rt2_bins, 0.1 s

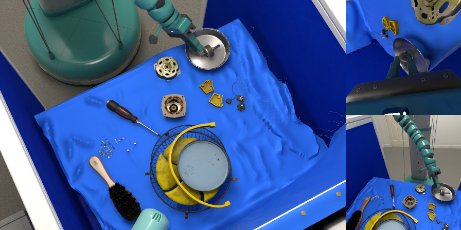R 584 251 66, 70 38 -61, -56 -24 -79, 20. Camera 1124 -160 1638, -23 14 -96, 46 89 2

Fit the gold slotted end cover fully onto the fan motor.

0 127 124 137 121 125 133 176
